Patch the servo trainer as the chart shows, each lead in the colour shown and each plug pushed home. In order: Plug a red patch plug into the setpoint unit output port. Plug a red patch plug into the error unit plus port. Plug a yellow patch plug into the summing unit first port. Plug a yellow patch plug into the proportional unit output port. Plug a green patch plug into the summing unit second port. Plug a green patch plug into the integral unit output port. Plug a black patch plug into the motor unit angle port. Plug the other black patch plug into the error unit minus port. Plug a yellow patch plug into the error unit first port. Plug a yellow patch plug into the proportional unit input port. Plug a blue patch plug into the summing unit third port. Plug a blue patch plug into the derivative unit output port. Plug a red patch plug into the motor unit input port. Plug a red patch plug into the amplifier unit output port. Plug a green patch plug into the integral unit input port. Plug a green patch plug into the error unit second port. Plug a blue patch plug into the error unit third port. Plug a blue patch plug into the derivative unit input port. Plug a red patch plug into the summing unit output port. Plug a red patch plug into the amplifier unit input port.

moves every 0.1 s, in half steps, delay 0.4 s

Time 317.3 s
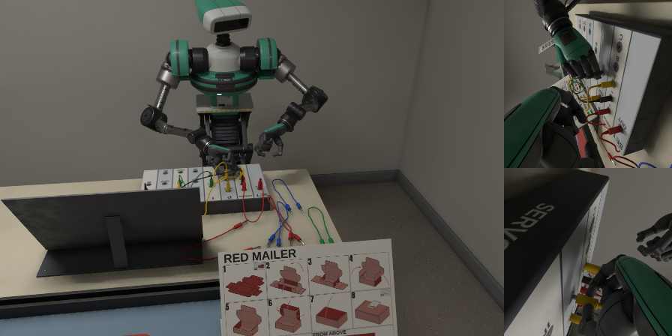C529 R476715620511547412599501513002t515534606i518557609m506545562r490543556l478542551e389694717 L517696626496565424600500495015t517474606i517432607m507456574r490459566l479461559e574676734

hold
hold
R499514501
R499506501
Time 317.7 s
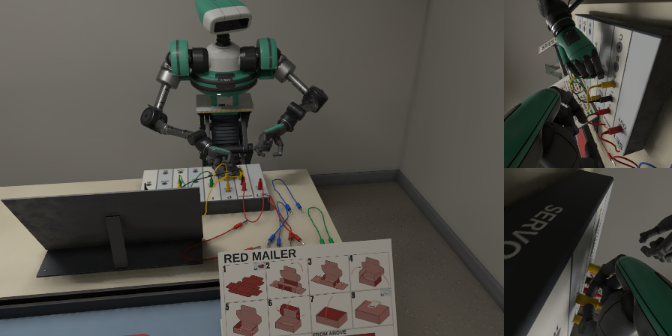C529 R476716620512546412599500513002t515534606i518557609m506545562r490543556l478542551e389694717 L517696626496565424600500495015t517474606i517432607m507456574r490459566l479461559e574676734

R499504501
hold
hold
Rt504512494i503486491 L501496501t500502500i500498500
Rt501504498i501495497 L503492500
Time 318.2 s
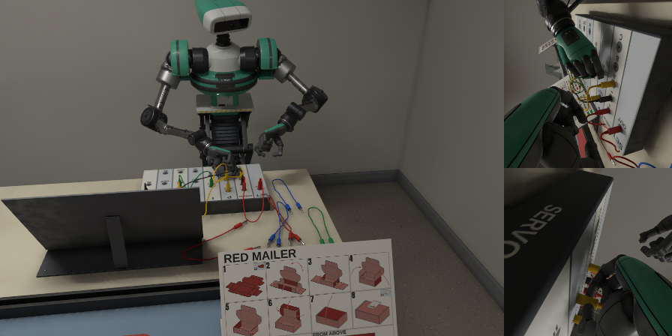C529 R476716620511547413599501513002t515534606i519557609m506545562r490543556l478542551e389694717 L517697625496565424600500495015t517474606i517432607m507456574r490459566l479461559e574676734

Rt500499500i500501500 L503486500
R499504504t500498500i500501500 L504484501
R499502510t500497501i500502500e503510514 L506482503
R498492517t500497500i500502500e499512518 L507482501
